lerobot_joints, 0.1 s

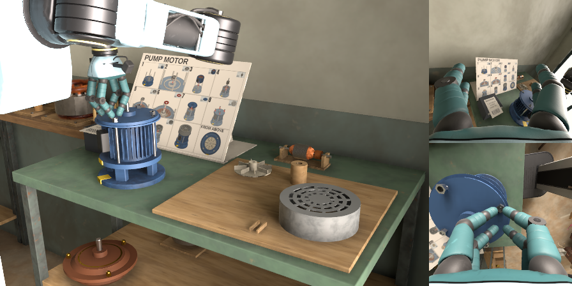R joints 76 18 -83 114 -101 98 101, 337 12 193, 0 0 -100, -99 11 0, 7, tips 18 -12 131, 19 11 131, -19 11 131, -19 -11 131. L joints -1 22 55 127 -81 85 -108, 412 367 404, 80 -60 -7, -55 -77 31, 112, tips 19 66 131, 19 -66 131, -19 -66 131, -19 66 131. Torso joints 772. Base. Camera -441 -784 472, 80 51 -32, 54 -84 -1
{"right_j1.pos": 75.6, "right_j2.pos": 17.6, "right_j3.pos": -82.6, "right_j4.pos": 113.9, "right_j5.pos": -101.4, "right_j6.pos": 98.3, "right_j7.pos": 101.2, "right_grip.pos": 6, "right_thumb_x.pos": 18.2, "right_thumb_y.pos": -11.8, "right_thumb_z.pos": 131.2, "right_index_x.pos": 18.6, "right_index_y.pos": 11.1, "right_index_z.pos": 131.1, "right_middle_x.pos": -18.6, "right_middle_y.pos": 11.4, "right_middle_z.pos": 131.2, "right_ring_x.pos": -18.6, "right_ring_y.pos": -11.2, "right_ring_z.pos": 131.2, "left_j1.pos": -1.1, "left_j2.pos": 21.8, "left_j3.pos": 55.2, "left_j4.pos": 127.2, "left_j5.pos": -81.4, "left_j6.pos": 84.9, "left_j7.pos": -108.0, "left_grip.pos": 100, "left_thumb_x.pos": 18.6, "left_thumb_y.pos": 66.1, "left_thumb_z.pos": 131.0, "left_index_x.pos": 18.6, "left_index_y.pos": -66.1, "left_index_z.pos": 131.0, "left_middle_x.pos": -18.6, "left_middle_y.pos": -66.1, "left_middle_z.pos": 131.0, "left_ring_x.pos": -18.6, "left_ring_y.pos": 66.2, "left_ring_z.pos": 131.0, "t1.pos": 772.2, "forward.pos": 0.0, "left.pos": 0.0, "turn_left.pos": 0.0}

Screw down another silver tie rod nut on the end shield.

{"right_j1.pos": 77.5, "right_j2.pos": 18.1, "right_j3.pos": -84.5, "right_j4.pos": 116.3, "right_j5.pos": -100.0, "right_j6.pos": 96.8, "right_j7.pos": 68.1, "right_grip.pos": 6, "right_thumb_x.pos": 18.2, "right_thumb_y.pos": -12.0, "right_thumb_z.pos": 131.2, "right_index_x.pos": 18.6, "right_index_y.pos": 11.5, "right_index_z.pos": 131.2, "right_middle_x.pos": -18.6, "right_middle_y.pos": 11.9, "right_middle_z.pos": 131.6, "right_ring_x.pos": -18.6, "right_ring_y.pos": -11.6, "right_ring_z.pos": 131.6, "left_j1.pos": -1.1, "left_j2.pos": 21.8, "left_j3.pos": 55.2, "left_j4.pos": 127.2, "left_j5.pos": -81.4, "left_j6.pos": 84.9, "left_j7.pos": -108.0, "left_grip.pos": 100, "left_thumb_x.pos": 18.6, "left_thumb_y.pos": 66.1, "left_thumb_z.pos": 131.0, "left_index_x.pos": 18.6, "left_index_y.pos": -66.2, "left_index_z.pos": 131.0, "left_middle_x.pos": -18.6, "left_middle_y.pos": -66.2, "left_middle_z.pos": 131.0, "left_ring_x.pos": -18.6, "left_ring_y.pos": 66.2, "left_ring_z.pos": 131.0, "t1.pos": 772.2, "forward.pos": -0.1, "left.pos": 0.1, "turn_left.pos": 0.0}
